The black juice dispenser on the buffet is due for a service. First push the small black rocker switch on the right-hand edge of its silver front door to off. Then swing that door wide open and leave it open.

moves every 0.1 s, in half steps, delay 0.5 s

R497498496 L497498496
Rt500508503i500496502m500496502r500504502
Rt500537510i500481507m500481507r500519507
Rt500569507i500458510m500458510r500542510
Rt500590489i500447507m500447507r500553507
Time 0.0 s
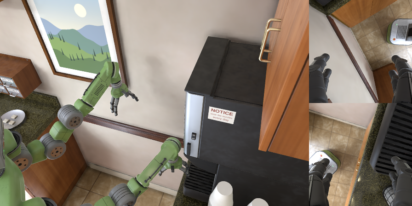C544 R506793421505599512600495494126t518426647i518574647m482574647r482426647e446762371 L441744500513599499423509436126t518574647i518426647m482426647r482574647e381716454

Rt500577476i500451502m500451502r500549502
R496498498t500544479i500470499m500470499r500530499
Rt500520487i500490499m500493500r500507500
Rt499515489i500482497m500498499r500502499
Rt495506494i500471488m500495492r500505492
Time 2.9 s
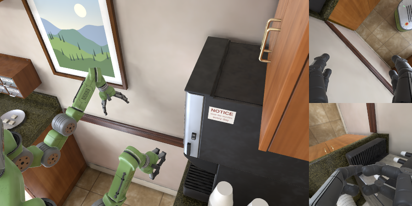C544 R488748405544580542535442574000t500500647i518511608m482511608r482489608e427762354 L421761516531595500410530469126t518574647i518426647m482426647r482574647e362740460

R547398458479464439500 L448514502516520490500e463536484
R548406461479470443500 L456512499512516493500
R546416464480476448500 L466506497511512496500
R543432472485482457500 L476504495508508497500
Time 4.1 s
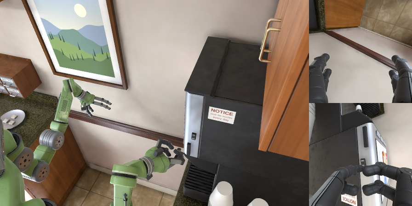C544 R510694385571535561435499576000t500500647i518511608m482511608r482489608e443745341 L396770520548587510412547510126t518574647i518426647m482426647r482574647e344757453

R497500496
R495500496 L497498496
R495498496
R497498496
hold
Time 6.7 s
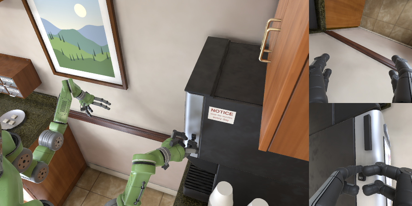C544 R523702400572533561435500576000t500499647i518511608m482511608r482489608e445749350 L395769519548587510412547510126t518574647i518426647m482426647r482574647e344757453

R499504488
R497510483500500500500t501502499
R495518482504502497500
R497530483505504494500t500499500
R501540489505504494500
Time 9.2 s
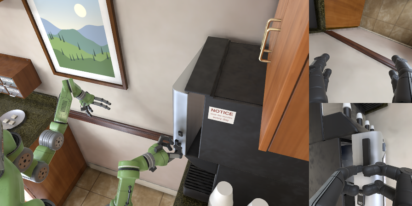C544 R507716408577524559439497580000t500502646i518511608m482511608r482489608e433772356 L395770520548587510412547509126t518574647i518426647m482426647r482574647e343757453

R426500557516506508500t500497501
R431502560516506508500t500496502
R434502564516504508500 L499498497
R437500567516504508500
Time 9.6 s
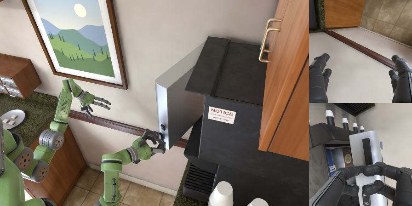C544 R490716418578521559443486581000t500505645i518511608m482511608r482489608e422775363 L396770520548587510412547509126t518574647i518426647m482426647r482574647e344757453

R442500570514506507500t500499500
R447502572514506507500
R451502574517504506500
R454502578517504506500
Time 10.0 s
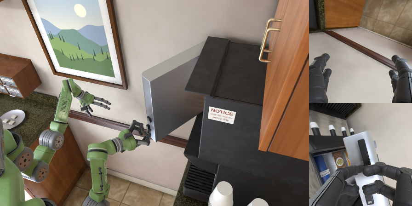C544 R475717432580519558448473581000t500501647i518511608m482511608r482489608e411776371 L395770520548587510412547509126t518574647i518426647m482426647r482574647e343757453

R458500578515504505500t500501500
R462500579515504505500
R467500582516504508500
R471500584516504508500
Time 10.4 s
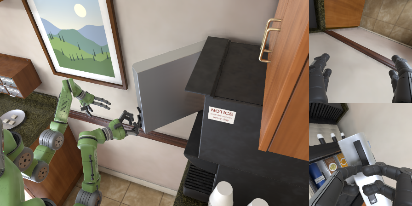C544 R462717450581516556454459579000t500499647i518511608m482511608r482489608e403775379 L395770520548587510412547509126t518574647i518426647m482426647r482574647e343757453

R475500584514504507500
R481502586514502509500
R485500586515502510500
R490500584515504510500
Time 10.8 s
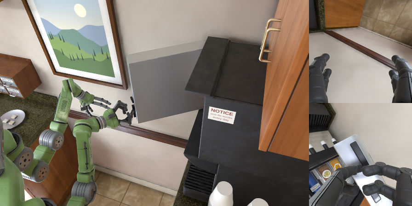C544 R455718466583514554459450576000t500500647i518511608m482511608r482489608e397771388 L395770520548587510412547509126t518574647i518426647m482426647r482574647e343757453

R496500582514504509500
R500500578514502507500
R503500568513500506500
R504500555511500505500
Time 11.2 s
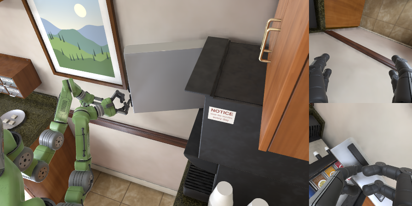C544 R451718486584514553465439571000t500500647i518511608m482511608r482489608e394763398 L395770520548587510412547509126t518574647i518426647m482426647r482574647e343757453

R506498543509502504500
R506498534506502505500
R507498523
R506500512502498501500
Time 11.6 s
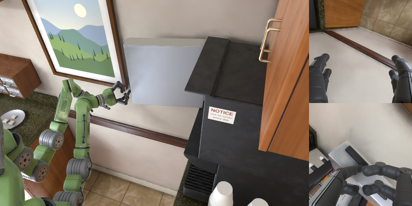C544 R450718506584514552471430565000t500500647i518511608m482511608r482489608e393751406 L395770520548587510412547509126t518574647i518426647m482426647r482574647e343757453

R503500504
R501498498502500501500
hold
hold
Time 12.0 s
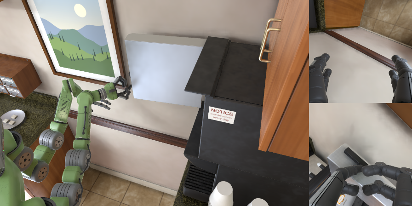C544 R451718513585514551474427563000t500500647i518511608m482511608r482489608e393741410 L395770520548587510412547509126t518574647i518426647m482426647r482574647e343757452

hold
hold
R501496494
R502496492
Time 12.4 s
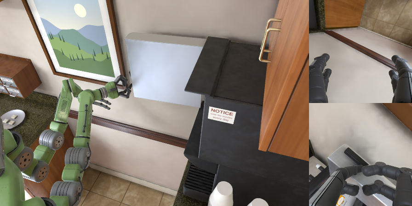C544 R452719514585514551474426562000t500500647i518511608m482511608r482489608e394740410 L395770520548587510412547509126t518574647i518426647m482426647r482574647e343757453

hold
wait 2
R492498494
R482498487
R466494470
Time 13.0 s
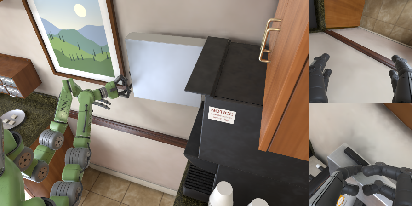C544 R452718514585514551474426562000t500500647i518511608m482511608r482489608e394740410 L395770520548587510412547509126t518574647i518426647m482426647r482574647e343757453

R450492452
R445490440
R446492436
R454492444
R464494456
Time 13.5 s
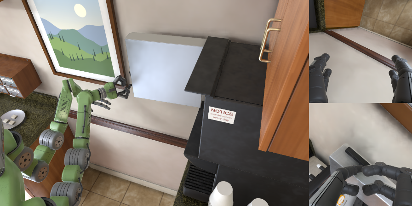C544 R448718511585514552474426562000t500500647i518511608m482511608r482489608e392744409 L395770520548587510412547509126t518574647i518426647m482426647r482574647e343757453

R482496473
R494498490
hold
hold
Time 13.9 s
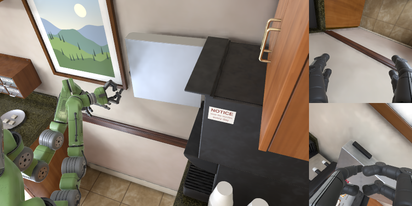C544 R437717499584514552474426562000t500500647i518511608m482511608r482489608e386754405 L395770520548587510412547509126t518574647i518426647m482426647r482574647e343757453

Rt500499500m500500501r500500501
Rt503489504i500503511m500503511r500497511
Rt506467507i500520531m500520531r500480531
Rt511446504i500546537m500546537r500454537
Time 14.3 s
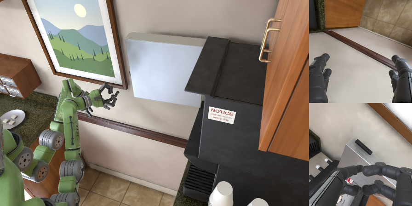C544 R434716497585514551474426562000t500500647i518511608m482511608r482489608e384755403 L395770520548587510412547509126t518574647i518426647m482426647r482574647e344757453

Rt514446498i500556525m500555525r500445525
Rt510460494i500540509m500540509r500460509
Rt506477494i500522499m500522499r500478499
Rt503489496
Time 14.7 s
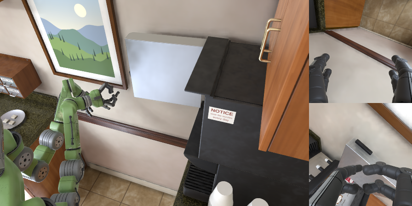C544 R434716497585514551474426562012t503487651i518516622m482516622r482484622e384755404 L395770520548587510412547509126t518574647i518426647m482426647r482574647e344757453

Rt502496498i500504499m500504499r500496499
hold
hold
hold
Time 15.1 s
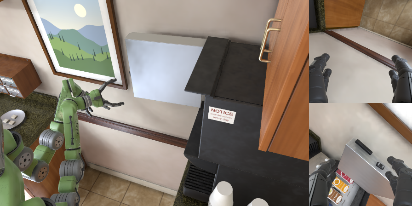C544 R434716497585514551474426562124t516430649i518570647m482570647r482430647e384755404 L395770520548587510412547509126t518574647i518426647m482426647r482574647e344757453

hold
hold
hold
hold
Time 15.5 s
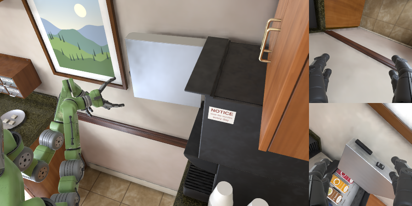C544 R434716497585514551474426562126t518426647i518574647m482574647r482426647e384755404 L395770520548587510412547509126t518574647i518426647m482426647r482574647e344757453

hold
hold
hold
hold
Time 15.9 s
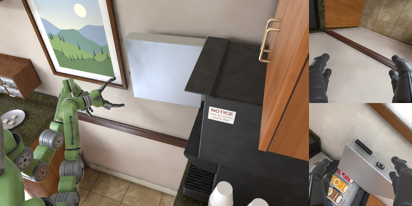C544 R434716497585514551474426562126t518426647i518574647m482574647r482426647e384755404 L395770520548587510412547509126t518574647i518426647m482426647r482574647e344757453

hold
hold
hold
hold
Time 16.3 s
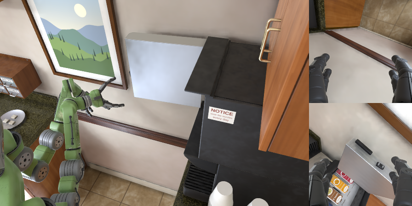C544 R434716497585514551474426562126t518426647i518574647m482574647r482426647e384755404 L395770520548587510412547509126t518574647i518426647m482426647r482574647e344757453

done
